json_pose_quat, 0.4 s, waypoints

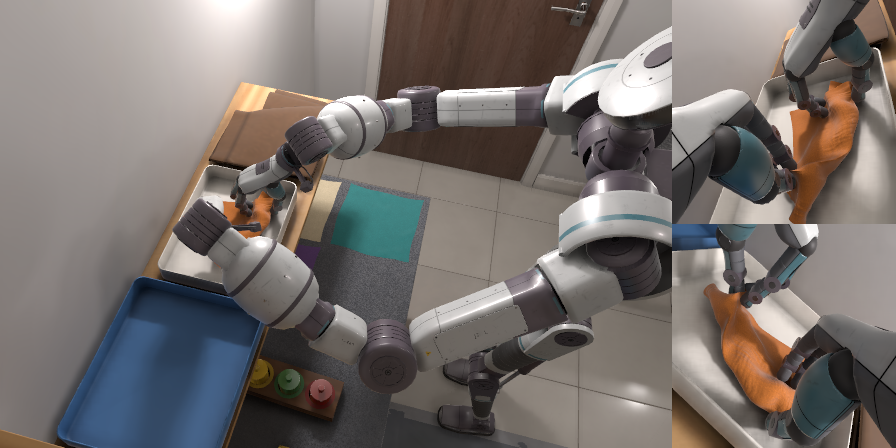R 755 94 365, 1 0 -100, 97 23 1, 41, tips 22 26 153, 30 88 155, 6 88 155. L 813 227 401, 1 -2 -100, -49 87 -2, 0, tips 21 -47 153, 30 -63 154, 6 -60 154. Base. Camera 420 898 1522, 10 -57 -82, -97 -23 4
{"right": {"position": [0.755, 0.094, 0.365], "rotation": [0.001, 0.619, 0.785, 0.003], "gripper": 0.041, "thumb": [0.022, 0.026, 0.153], "index": [0.030, 0.088, 0.155], "middle": [0.006, 0.088, 0.155]}, "left": {"position": [0.813, 0.227, 0.401], "rotation": [0.003, -0.256, 0.967, -0.009], "gripper": 0.000, "thumb": [0.021, -0.047, 0.153], "index": [0.030, -0.063, 0.154], "middle": [0.006, -0.060, 0.154]}, "base": [0.000, 0.000, 0.000]}

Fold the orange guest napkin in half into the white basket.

{"right": {"position": [0.757, 0.094, 0.382], "gripper": 0.040, "thumb": [0.021, 0.028, 0.153]}, "left": {"position": [0.814, 0.226, 0.401], "thumb": [0.025, -0.078, 0.140], "index": [0.029, -0.044, 0.146], "middle": [0.007, -0.050, 0.149]}}
